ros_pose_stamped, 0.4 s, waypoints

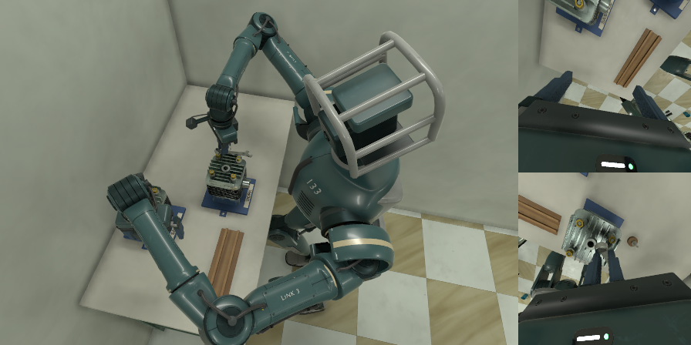R 357 -165 237, 5 1 -100, 44 -90 1, 13. L 510 132 277, 0 0 -100, -100 1 0, 110. Base. Camera 271 432 1016, -3 -54 -84, -100 3 1
right_pose: {position: {x: 0.3575, y: -0.1650, z: 0.2370}, orientation: {x: 0.973, y: 0.227, z: 0.027, w: 0.001}}
right_gripper: {position: 0.0135}
left_pose: {position: {x: 0.5102, y: 0.1319, z: 0.2768}, orientation: {x: -0.703, y: 0.711, z: -0.002, w: 0.001}}
left_gripper: {position: 0.1100}
base: {forward: 0.0000, left: 0.0000, turn_left: 0.000}

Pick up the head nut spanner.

right_pose: {position: {x: 0.3203, y: -0.1074, z: 0.2253}, orientation: {x: 0.917, y: 0.398, z: 0.010, w: -0.004}}
right_gripper: {position: 0.0003}
left_pose: {position: {x: 0.5100, y: 0.1326, z: 0.2771}, orientation: {x: -0.706, y: 0.708, z: -0.004, w: 0.001}}
base: {forward: 0.0000, left: 0.0002, turn_left: 0.000}
